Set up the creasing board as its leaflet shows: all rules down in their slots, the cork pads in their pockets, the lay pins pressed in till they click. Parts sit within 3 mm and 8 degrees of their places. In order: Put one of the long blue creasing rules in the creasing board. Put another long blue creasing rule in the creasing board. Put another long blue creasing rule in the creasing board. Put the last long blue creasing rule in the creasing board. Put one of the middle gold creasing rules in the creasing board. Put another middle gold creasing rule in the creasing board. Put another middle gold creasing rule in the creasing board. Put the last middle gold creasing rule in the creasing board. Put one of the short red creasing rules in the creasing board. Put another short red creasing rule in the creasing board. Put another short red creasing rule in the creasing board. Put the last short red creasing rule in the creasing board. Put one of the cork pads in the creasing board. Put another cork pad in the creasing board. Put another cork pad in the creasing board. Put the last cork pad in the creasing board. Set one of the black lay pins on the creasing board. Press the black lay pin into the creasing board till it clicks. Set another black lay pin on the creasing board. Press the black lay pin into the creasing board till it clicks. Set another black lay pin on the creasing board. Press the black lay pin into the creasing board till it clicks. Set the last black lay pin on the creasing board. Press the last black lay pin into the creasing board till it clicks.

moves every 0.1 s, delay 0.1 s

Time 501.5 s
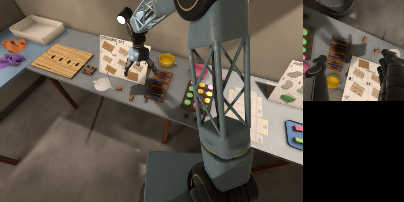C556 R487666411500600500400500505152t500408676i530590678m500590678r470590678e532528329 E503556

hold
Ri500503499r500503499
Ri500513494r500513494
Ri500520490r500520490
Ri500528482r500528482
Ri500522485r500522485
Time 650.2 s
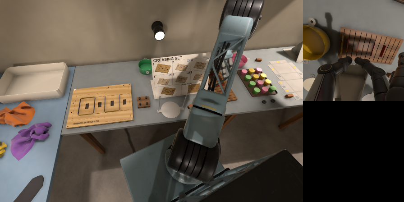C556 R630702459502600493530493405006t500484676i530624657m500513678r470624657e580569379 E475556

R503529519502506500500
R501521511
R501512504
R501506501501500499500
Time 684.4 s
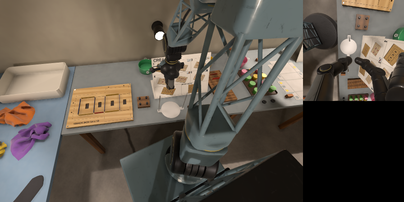C556 R530661382500600509483491598006t500484676i530625657m500513678r470624658e538504300 E475556

R557497507499500499500e516501505
R558498508
R561499508499500499500
R562500509499500500500
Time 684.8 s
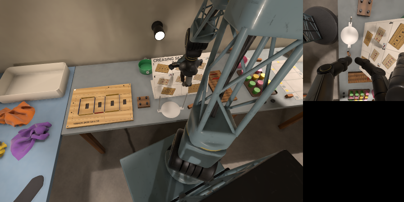C556 R553659385501600508483492598006t500484676i530625657m500513678r470624658e544504302 E475556

R557501508
R557502509
R557503510499500499500
R557506511
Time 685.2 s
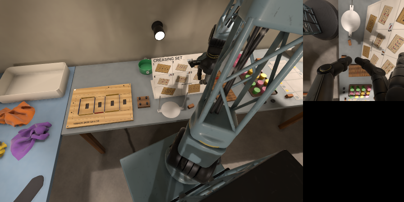C556 R577660388500600507483493598006t500484676i530625657m500513678r470624658e552506308 E475556

R556509512
R555512513500499499500
R553515514
R551520517500500500500e537520525
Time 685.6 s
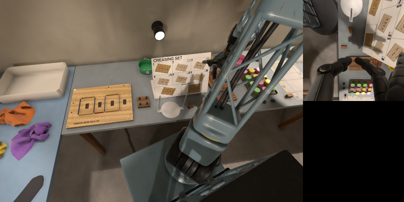C556 R600663393500600506482494598006t500484676i530625657m500513678r470624658e564511317 E475556

R549525519
R545531520500500499500
R538536522
R531541524500500499500
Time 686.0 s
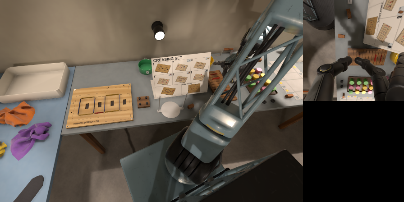C556 R620673401499600505482495598006t500484676i530625657m500513678r470624658e579521328 E475556

R527544525500500500500
R523547526
R521547525
R519547523
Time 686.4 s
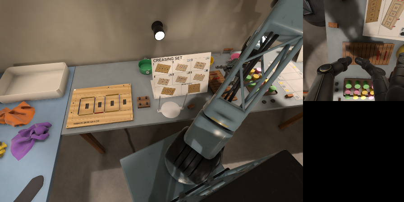C556 R632691410498600504482496598006t500484676i530625657m500513678r470624658e592535342 E475556

R517546521500499499500
R513540516
R508531511
R503521506
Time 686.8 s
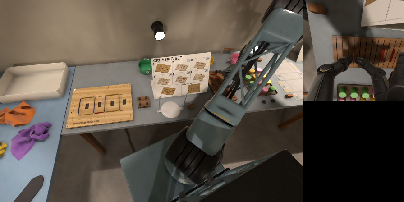C556 R640709418499600502481497598006t500484676i530625657m500513678r470624658e600551354 E475556

R500512503
R499506501
R499502500
R499501500
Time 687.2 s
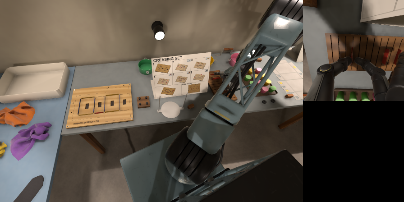C556 R641716420499600503481497598006t500484676i530625657m500513678r470624658e602556357 E475556

R500501500
hold
hold
hold
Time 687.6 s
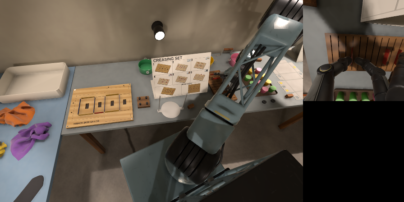C556 R641716420499600503481497598006t500484676i530625657m500513678r470624658e602556357 E475556

R501507500
R502515500
R501518500
R500515500
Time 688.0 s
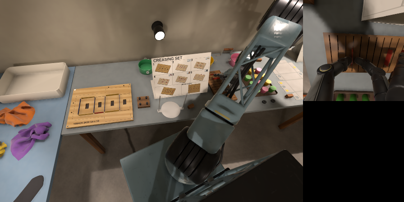C556 R642720420499600503481497598006t500484676i530625657m500513678r470624658e603558358 E475556

R500508500
hold
Rt500501500m500498500
Rt500504500m500495500
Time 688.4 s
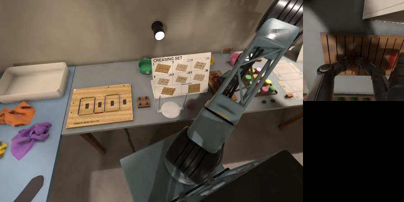C556 R642723420499600503481497598006t500484675i530625657m500513678r470624658e604561359 E475556

hold
Rm500495500
R499500500t500501501m500499500
R499495500t500503499i500499501m500494497r500500499
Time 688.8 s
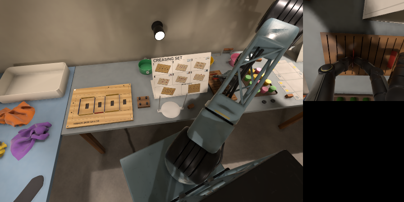C556 R642723420499600503481497598000t500487676i530625657m500510679r470624658e604561359 E475556

R499489500t500507497i500495504m500487494r500496503
R499482500t500511495i500492507m500483491r500493506
R499479500t500510495i500492506m500484492r500492506
R500485501t500511495i500492506m500484492r500494504
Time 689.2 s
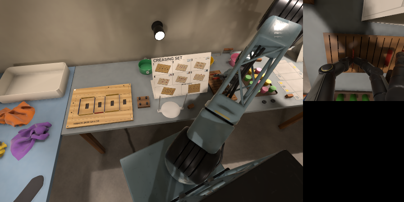C556 R641718420499600503481496598000t500488675i530619662m500508677r470616665e603558358 E475556

R501495500i500492506m500484493r500494504
R501500499i500492505r500493505
Ri500492505r500492505
R499497499i500492505r500494504
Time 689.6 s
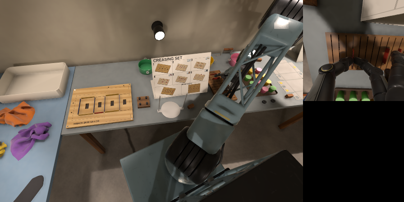C556 R641715420499600503481497598000t500488675i530609669m500508677r470609670e602556356 E475556

R497487497i500492505r500498501
R493475493i500492504r500498501
R488462488
R484455483
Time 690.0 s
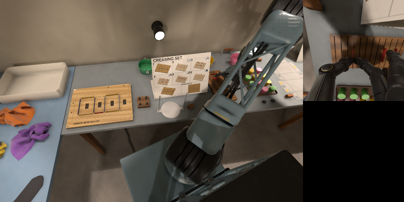C556 R640708418499600504481496598000t500488675i530600674m500508677r470603673e600552354 E475556

R481451479i500496502r500498501
R478451476500500500500
R476452475
R474453475500501500500r500498501
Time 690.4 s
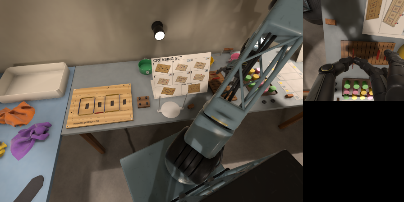C556 R632689410500600505481495598000t500488675i530596676m500508677r470602674e591535343 E475556

R470456475
R465459476
R458465478499500500500
R453471480
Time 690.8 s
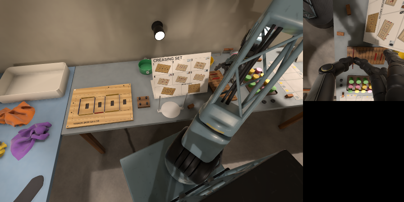C556 R619671400501600505482495598000t500488675i530595677m500508677r470600674e578520329 E475556

R448477482500500500500
R446481485
R444486486
R443490488499501500500
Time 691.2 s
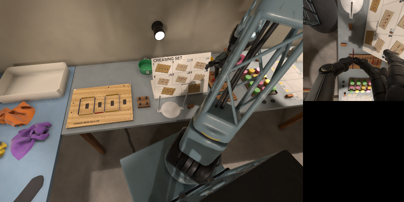C556 R598662393502600506482494598000t500488675i530595677m500508677r470600674e563511317 E475556

R443493489
R442495490500500500500
R442497491
R441499491500500500500
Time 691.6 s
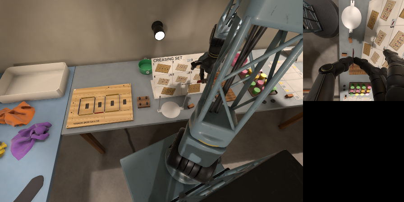C556 R574659388503600506482494598000t500488675i530595677m500508677r470600674e551506308 E475556

R441500492
R441500492500500500500
R441501493501500500500
R441502494
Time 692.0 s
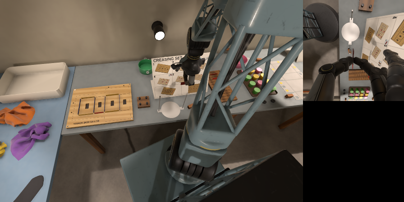C556 R550659384504600507483494598000t500488675i530595677m500508677r470600674e543504303 E475556

R441504496
R441506497500501501500
R442507498500501500500
R442508500e491503516
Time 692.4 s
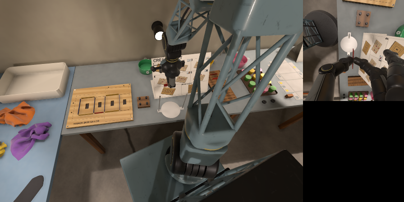C556 R526661383504600507484493598000t500488675i530595677m500508677r470600674e537504302 E475556

R442510501501500500500e491505521
R442512503e487507525
R442513505
R443515506
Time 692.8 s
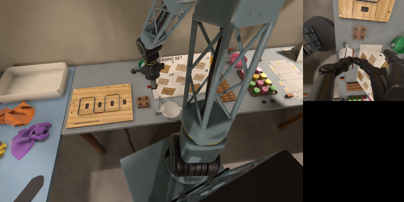C556 R502665383506600508484493598000t500488675i530595677m500508677r470600674e532506311 E475556

R444517508501500500500
R445518509
R445519510
R446520511
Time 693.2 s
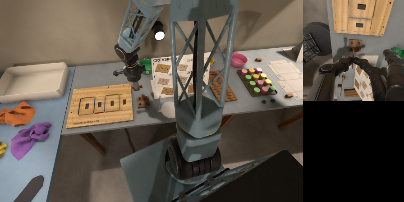C556 R479672387507599509484493598000t500488675i530595677m500508677r470600674e522512324 E475556

R447522513501500501500
R448523514501501500500
R448523515
R448523515e465527526
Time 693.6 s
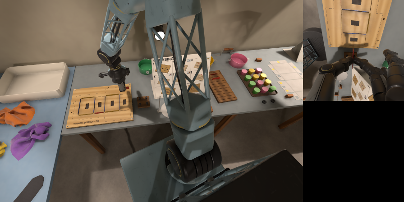C556 R457682392507599509485493599000t500488675i530595677m500508677r470600674e508521336 E475556

R449524516e466528524
R449524516502500500500e465530521
R449524515e464531518
R449524515
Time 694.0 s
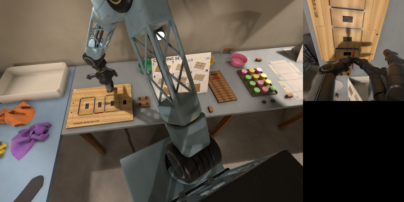C556 R436691398508599509485492599000t500488675i530595677m500508677r470600674e493533346 E475556

R450525516
R452527516
R457530513501500500500
R464532511
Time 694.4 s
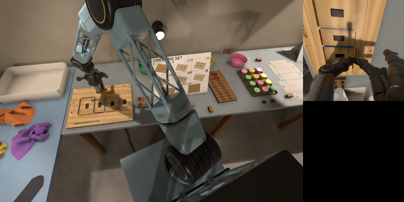C556 R416702404509599510485492599000t500488675i530595677m500508677r470600674e479547354 E475556

R475530508
R486525505
R495516502
R499510500501500501500
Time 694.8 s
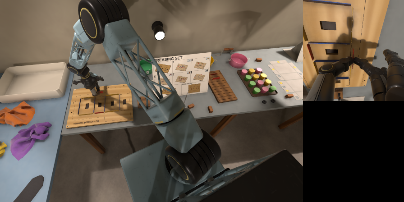C556 R407714407509599510485491599000t500488675i530595677m500508677r470600674e468560357 E475556

R500505500
R500503500
R500501500
R501501500
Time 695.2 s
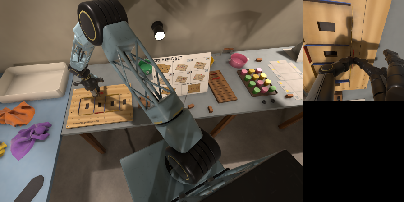C556 R406716407508599511485491598000t500488675i530595677m500508677r470600674e467562358 E475556

hold
hold
hold
R502504498501500500500
R503508495
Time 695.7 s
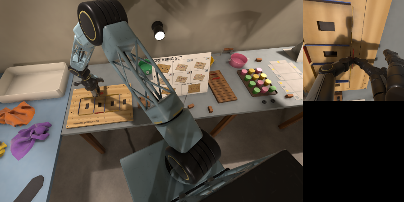C556 R406717407508599511485491598000t500488675i530595677m500508677r470600674e467562358 E475556

R502509495501500500500
R501506498
R501504500
R500504500
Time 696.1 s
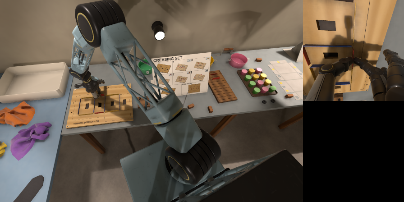C556 R407720406508599512485489598000t500488675i530595677m500508677r470600674e465563357 E475556

R499504500e501503503
R498504500500500501500
R499504500500500503500m500485493r500498500
R501504500500500505500
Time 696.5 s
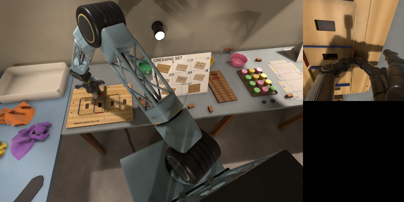C556 R407721406508599512485489598000t500488675i530595677m500508677r470600674e465564358 E475556

R502502500499500504500
Rt500511495r500496501
hold
hold
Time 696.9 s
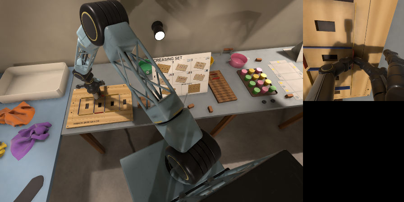C556 R407722405503599511486489598000t500488675i530595677m500508677r470597675e467564359 E475556

hold
R501500501
R502500501
hold
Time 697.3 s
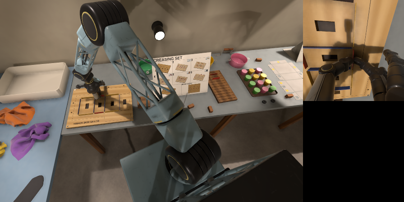C556 R407722406503599511486489598000t500488675i530595677m500508677r470594676e467564359 E475556

hold
hold
Rt500506498m500492497
Rt500499500m500499500
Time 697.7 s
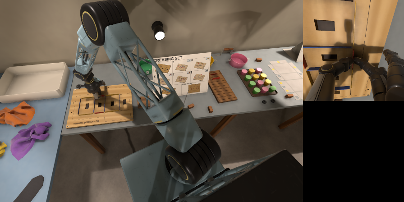C556 R407722406503599511486489598000t500488675i530595677m500508677r470594676e468564360 E475556

Rm500501500
hold
Rt500499499m500501499
Rt500499500i500502499m500501500r500502499
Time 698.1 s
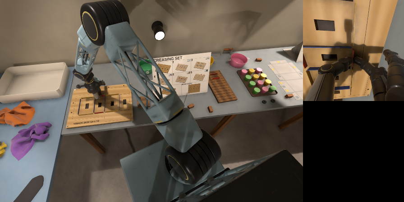C556 R407722406503599511486489598000t500487675i530595677m500510678r470594676e468564360 E475556

Rt500494500i500505497m500506500r500506498
Rt500492501i500517491m500507500r500518491
Rt500491501i500519488m500506500r500517490
Rt500492501i500516490m500503500r500516490
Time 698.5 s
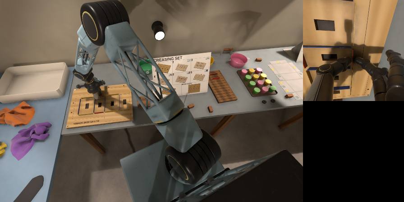C556 R407722406503599511486489598009t500482675i530605672m500515678r470605671e468564360 E475556

R500497499i500513490r500514490
R500492499i500511492
R502484499t500503500i500509493m500497500r500509493
R507475499500501500500
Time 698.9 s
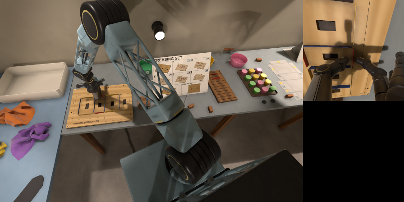C556 R408720405503599511486489598017t500476676i530622660m500517678r470621660e468563359 E475556

R516467498500505500500t500505500
R526462495500510500500t500505500
R536462493500513500500t500501500m500498500
R545467492499515500500t500505498i500497502m500490497r500497502
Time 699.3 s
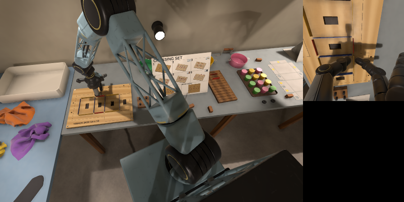C556 R415707404504599511495489599009t500482676i530625657m500514678r470625657e474552355 E475556

R551474491499516500500t500502500i500499500m500500501r500499500e531467487
R554479491499517500500t500504499i500499500m500496498r500499500
R555481490499518500500t500501501m500505501r500502498
R556482490499518500500t500500501i500503497
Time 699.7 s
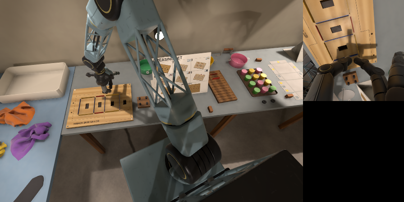C556 R436696401505599510518489598002t500485675i530619662m500510677r470623658e486538348 E475556

R557482490499519499500i500503497
R556482490499519499500i500503497m500502501
R556482491499519500500
R557483492499519500500
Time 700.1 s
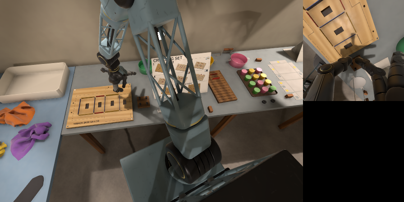C556 R459689396507599508543490590006t500484676i530616664m500514678r470625657e497527341 E475556

R557485493498520500500
R556486493499520500500e529484487
R556487494499520500500e528486487
R555487495499520500500e525488486
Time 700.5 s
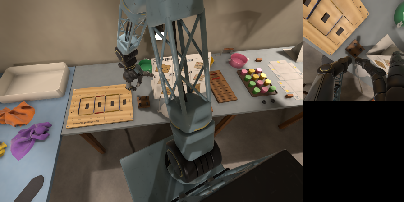C556 R482683393508600505567491574006t500484676i530616665m500514678r470625657e509519334 E475556

R554489497499520500500e522490487
R554490499500520499500e521491489
R556491499500519500500e520492491
R556492500500519500500e519494492
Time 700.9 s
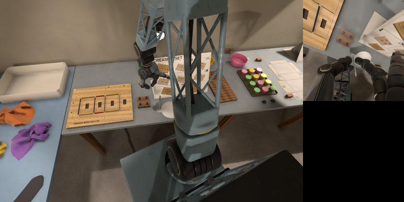C556 R504678392508600502585492552006t500484676i530616665m500514678r470625657e519514328 E475556

R555494501499520500500e518496495
R553494503499520500500e517498497
R554495503500520500500e516498499
R554496504500519500500e516499501
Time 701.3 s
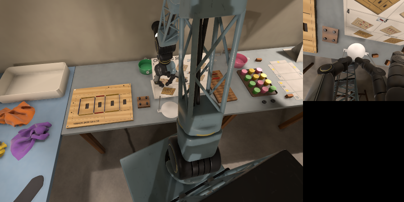C556 R527675393507600499596493526006t500484676i530616665m500514678r470625657e527512326 E475556

R554497505500519499500e516501504
R554498506500520499500
R554499506500520500500
R554500506500520500500
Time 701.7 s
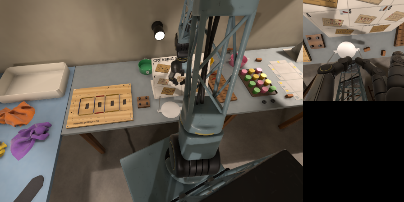C556 R549674395507600497600493498006t500484676i530616665m500514678r470625657e534512327 E475556

R555500508501519500500
R555500509501519499500
R555501509501520499500
R554503510500520500500
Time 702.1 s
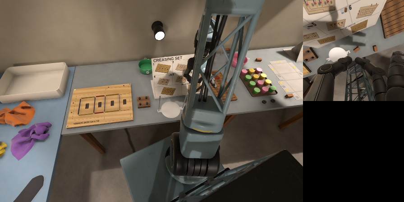C556 R571674398505600496595494470006t500484676i530616665m500514678r470625657e541514332 E475556

R555504513500520500500
R556505515501520500500
R554507518501519499500e523517524
R554510520501519499500
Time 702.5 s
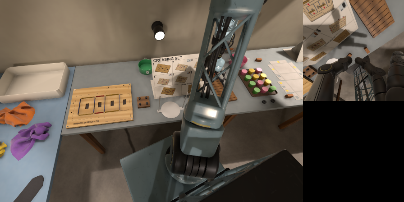C556 R594676404503600496583495444006t500484676i530616665m500514678r470625657e548520340 E475556

R552513524501519500500
R549516528501519500500
R543520533501519499500
R537524537501519499500
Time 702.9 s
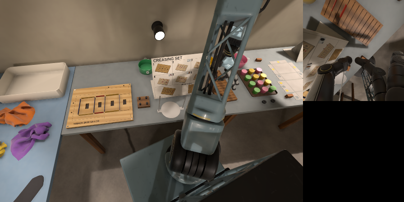C556 R615682414502600495565495424006t500484676i530616665m500514678r470625657e558530353 E475556

R531527541501518499500
R527529543501517499500
R522531545502517499500
R520534545502516499500e515546531
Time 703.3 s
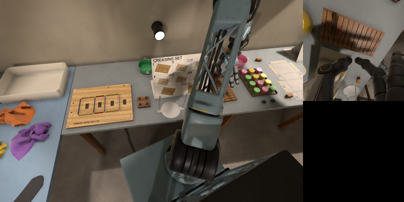C556 R627693431501600494543494410006t500484676i530616665m500514678r470625657e565546369 E475556

R518536540502515499500
R516538535502514500500
R511535527501511500500
R507530518501506499500
